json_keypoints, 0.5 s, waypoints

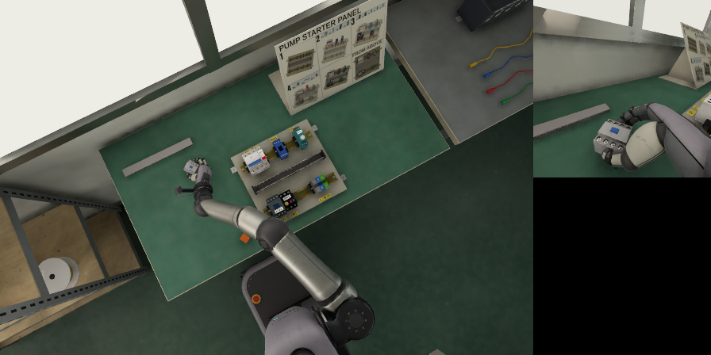R 688 65 34, 59 38 -71, 54 -84 0, 39, tips 13 13 104, 20 65 105, 5 65 105, -8 34 52. Base. Camera 358 -66 1204, 15 -8 -99, -47 -88 0
{"arm": {"points": [616.8, 19.2, 119.3, 672.1, 89.9, 34.4, 704.1, 40.6, 34.5], "thumb": [12.5, 13.5, 104.3], "index": [19.7, 64.7, 105.2], "middle": [5.4, 64.9, 105.3], "ring": [-8.5, 34.1, 52.1]}, "base": [0.0, 0.0, 0.000]}

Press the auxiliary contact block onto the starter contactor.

{"arm": {"points": [562.3, -52.3, 188.6, 602.8, 25.4, 103.7, 635.3, -4.1, 103.6], "thumb": [14.5, 35.5, 99.3], "index": [18.7, 52.9, 103.4], "middle": [4.5, 53.1, 102.4], "ring": [-8.4, 34.1, 48.8]}, "base": [0.1, -0.1, 0.000]}
